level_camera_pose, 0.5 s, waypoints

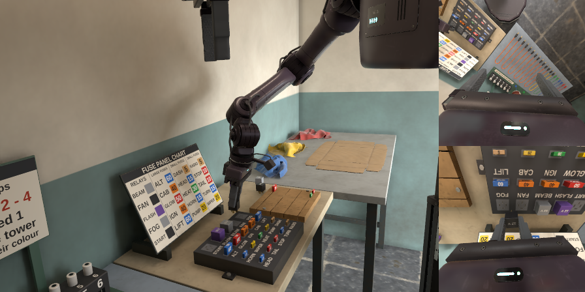R 22 403 955, -19 98 8, -38 0 -93, 27. L -5 -16 536, 0 100 0, 16 0 -99, 110. Base. Camera 498, -1 24 97, 100 5 0
R506601489481598508462500407027 L499496384500600500516500401110 B500500500

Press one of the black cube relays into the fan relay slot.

R505604481482598510453500412000
